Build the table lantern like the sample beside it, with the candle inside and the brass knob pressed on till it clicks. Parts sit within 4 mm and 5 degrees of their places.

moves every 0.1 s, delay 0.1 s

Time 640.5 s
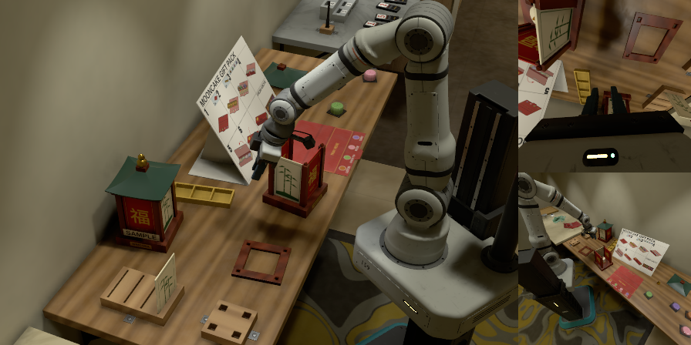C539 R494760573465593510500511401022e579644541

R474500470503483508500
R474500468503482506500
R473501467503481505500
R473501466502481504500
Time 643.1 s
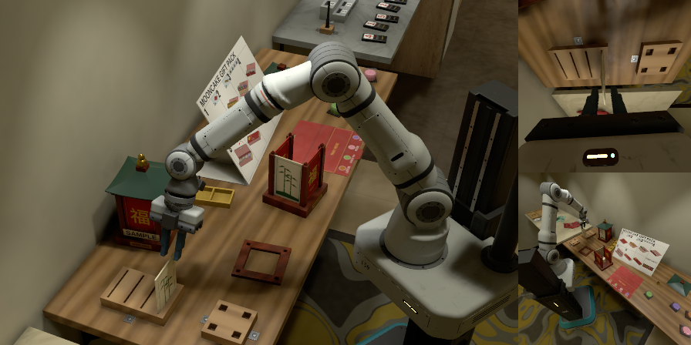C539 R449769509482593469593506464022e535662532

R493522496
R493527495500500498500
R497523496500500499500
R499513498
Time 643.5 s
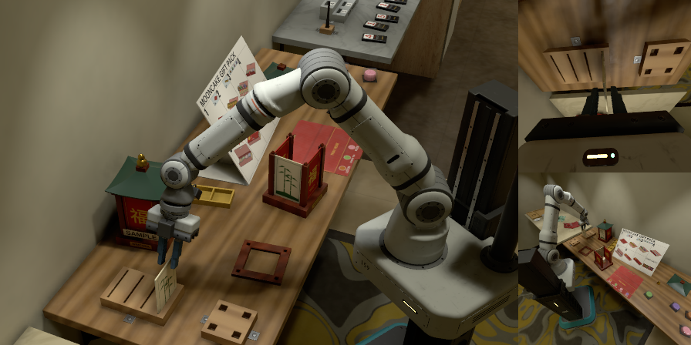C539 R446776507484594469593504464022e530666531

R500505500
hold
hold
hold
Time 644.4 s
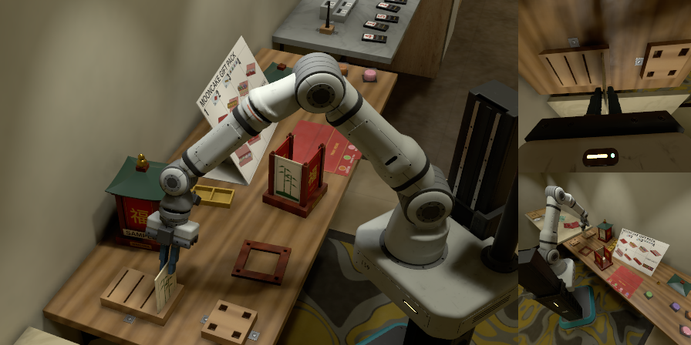C539 R446779507484594469593504463003e528668531

hold
hold
hold
R501492500
R501481501
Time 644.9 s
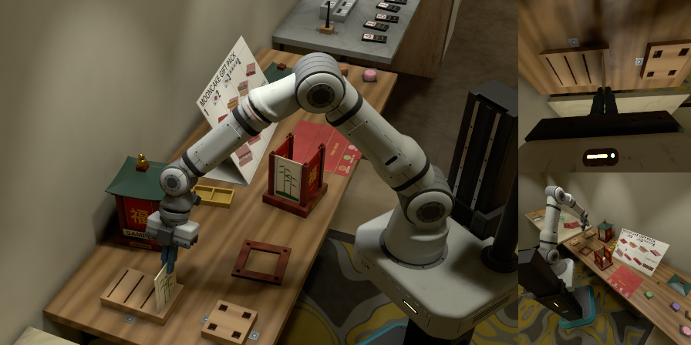C539 R446778507484594469593504463002e529667531

R504473507500502501500
R507471516500505501500
R512472529499510502500
R516474540499515504500
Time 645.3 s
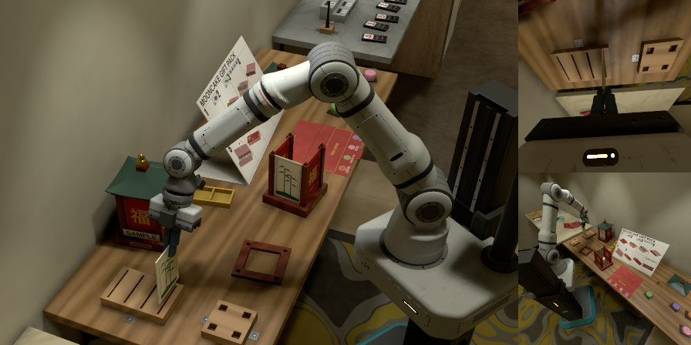C539 R449765514480593470590505456002e537660534

R518476545499517505500
R518479546500517506500
R517482547500517507500
R517482547499518507500
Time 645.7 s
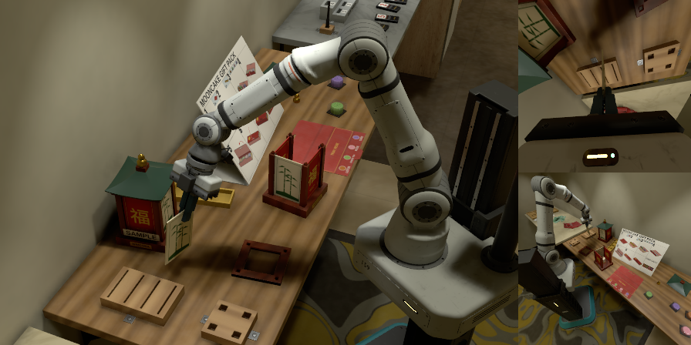C539 R456756534464590475575512435002e553652540

R518482548499518507500
R520482548500518506500
R522482547500518505500
R524481546500518504500
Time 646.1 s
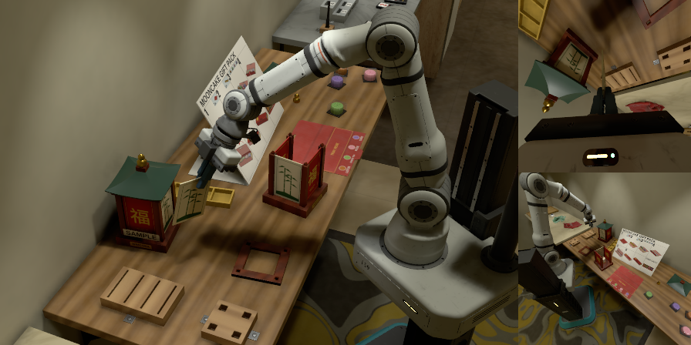C539 R464747554451586486553517417002e567647542

R527481545499518502500
R529482544499518501500
R531482542499518500500
R533482541499518500500
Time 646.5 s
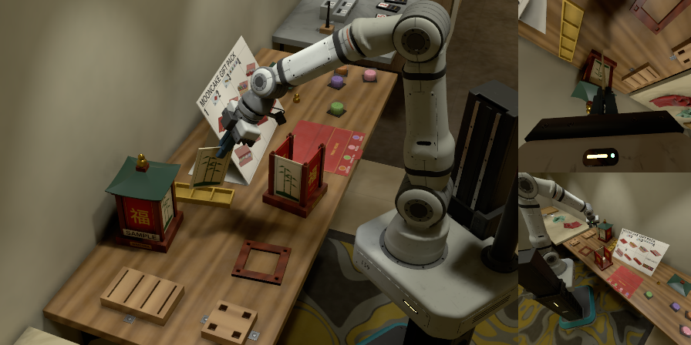C539 R476739573446584498529516406002e580644541

R536482539498518499500
R538482538497518498500
R539482536497518496500
R541483534497518495500
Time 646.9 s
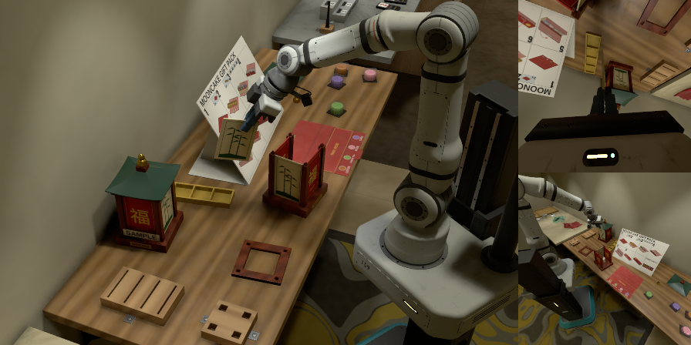C539 R492730590449585508504512401002e591643537

R542484532496518494500
R543484531495517494500
R543486530494517494500
R544489530494518493500
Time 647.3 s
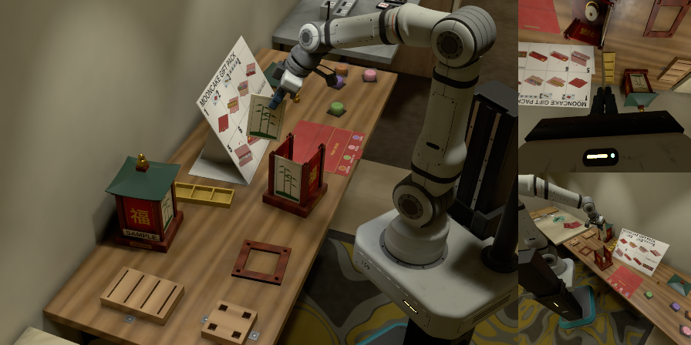C539 R510724603458590513479505402002e596643533

R545494530495518494500
R545502530495517495500
R538514525496515496500
R528525519498511497500
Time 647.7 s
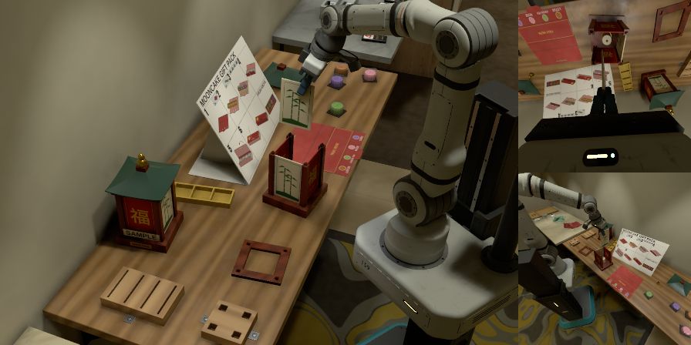C539 R528724616468593516456500410002e595643533

R515528510499506498500
R506524504500503499500
R501514501
hold
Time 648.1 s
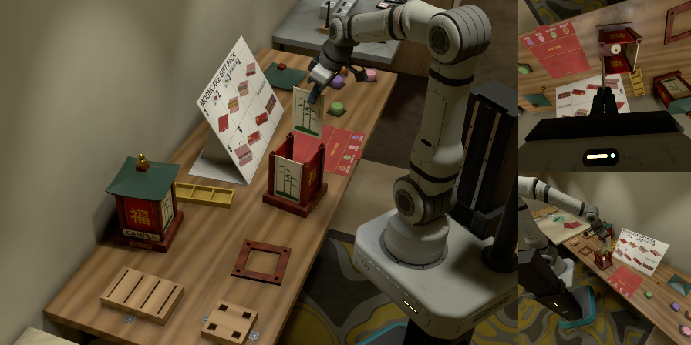C539 R532733619470594517450500413002e593643536

hold
hold
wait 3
R499503500
R499505501499499501500
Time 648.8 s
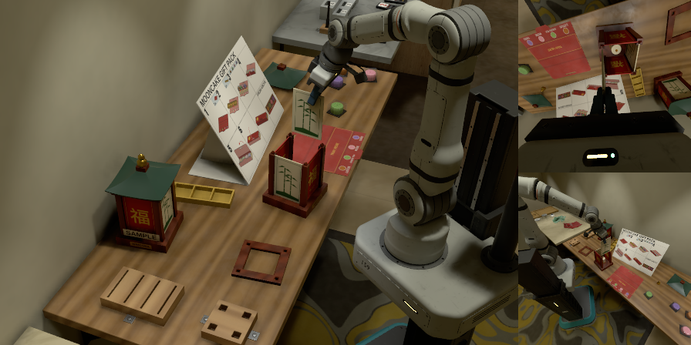C539 R532733619470594517451500413002e593643536

R499507501
R500508500500500500500
R500509499
R500509499
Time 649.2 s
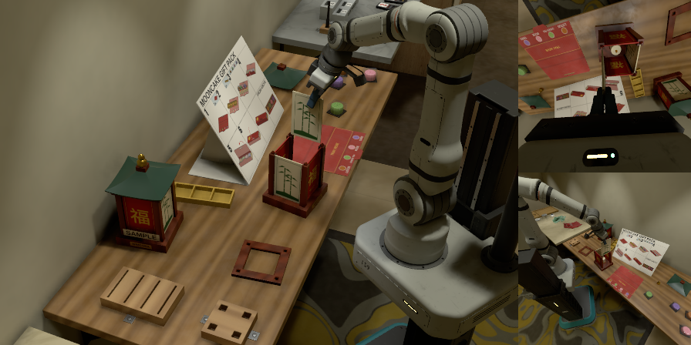C539 R532736619470594516451500413002e592643537

R500511500
R500511500
R500507500
R500503500
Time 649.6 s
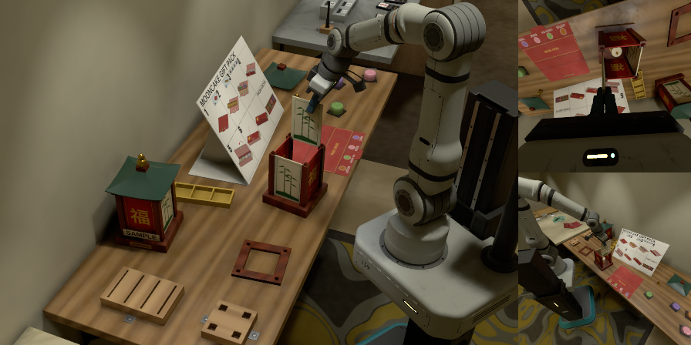C539 R532740619470594516451500413002e592643539

hold
hold
R500509500
R500517500
R500525500
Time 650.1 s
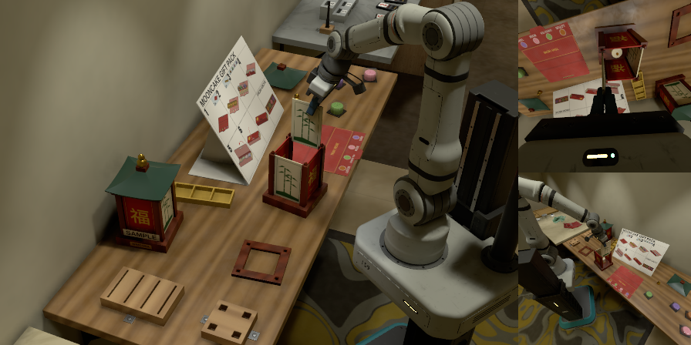C539 R532743619470594516451500413002e590643541

R500530500
R500536499
R500539499
R500540499
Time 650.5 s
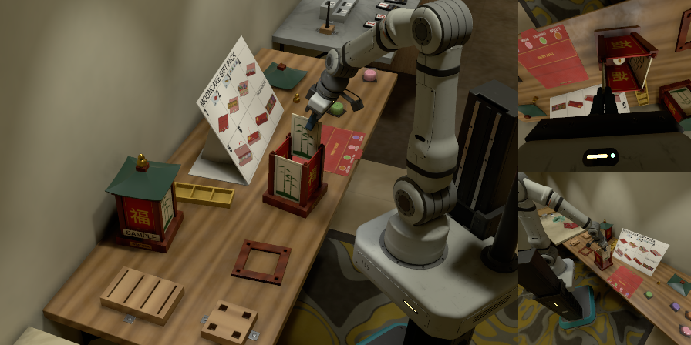C539 R532758619470594517451500413002e586644548

R500539499
R500532499
R499523499
R500515499
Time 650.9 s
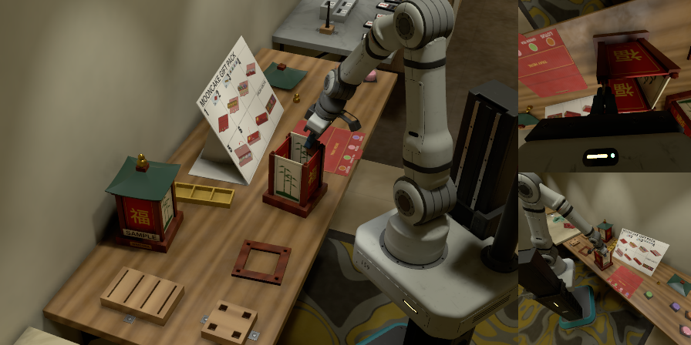C539 R532771619471594517451501413002e580647558

R500509499
hold
R499503500
hold
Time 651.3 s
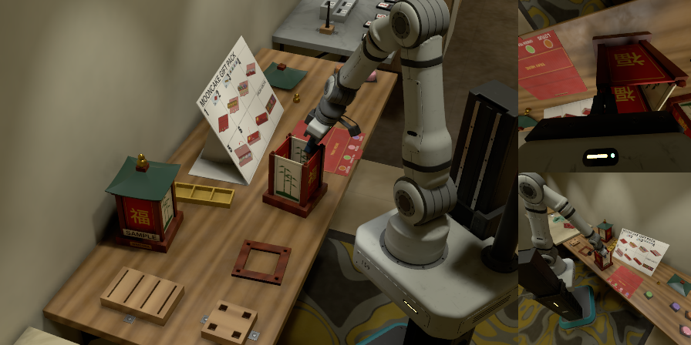C539 R532773619470594517451500413002e579647559

hold
R499503499499499501514
hold
R499502500499500500500
hold
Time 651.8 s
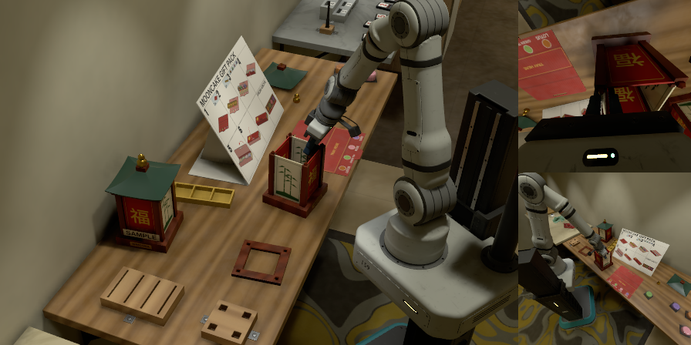C539 R532773619470594517451500413016e579647560

R500501500
hold
hold
R502490499
R504477498
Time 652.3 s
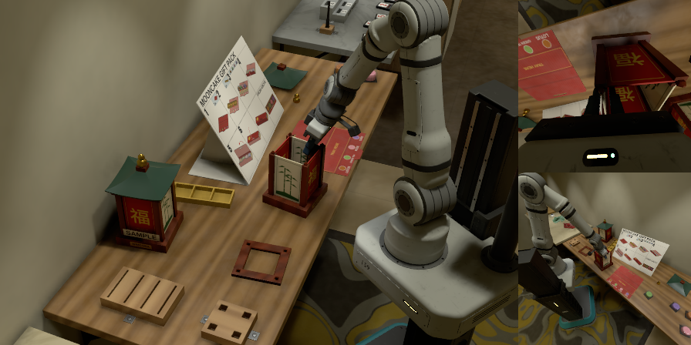C539 R532773619470594516451499413016e580647558

R504464498
R503458499
R501459500
R501466500
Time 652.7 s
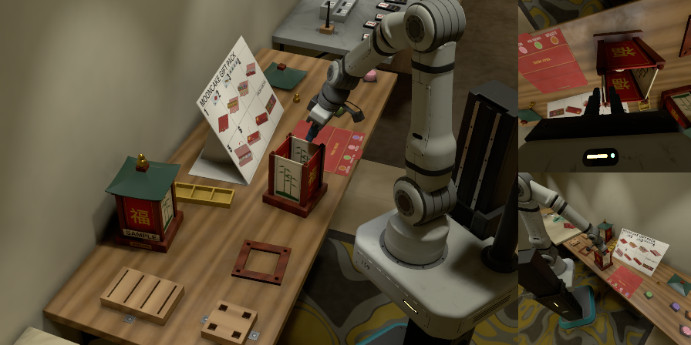C539 R533757618470594517451500413016e588644546

R500481500
hold
R499501501
hold
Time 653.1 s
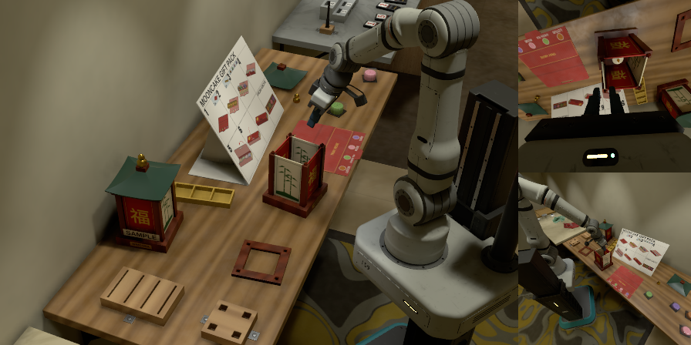C539 R533749618470594516451499413016e590643542

hold
hold
B500500504
B500500515
B500500534
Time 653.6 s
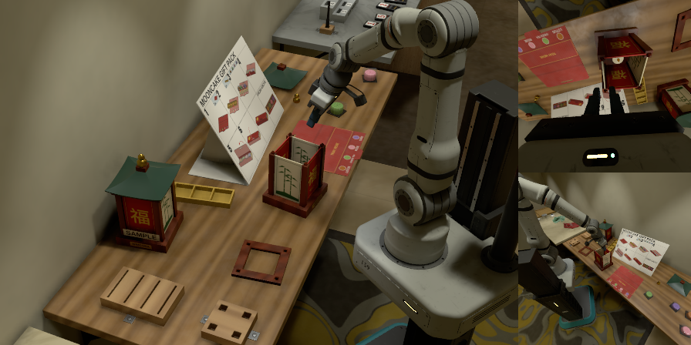C539 R533749618470594516452499413016e589644542

B500500554
R499501499 B500500571
B500499584
B500499592
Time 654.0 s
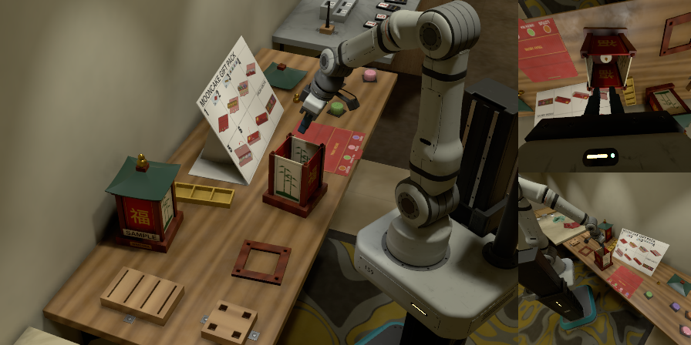C539 R524749607468594512463499407016e590643540

B500498594
B500497592
R500501499 B500497583
R500501499 B499496566
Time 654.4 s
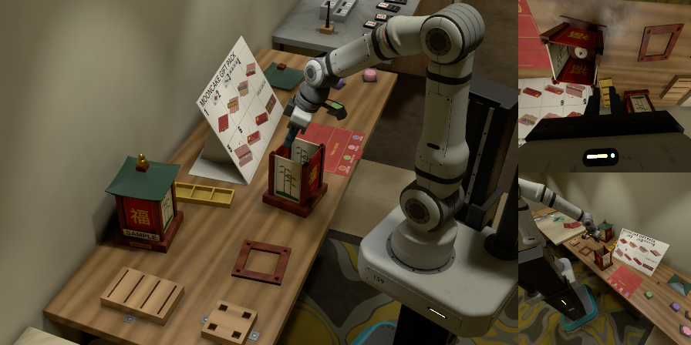C539 R514749590466594506481499402016e591643536

B500495547
R500501501 B499495528
R500501500 B495494515
B488494508
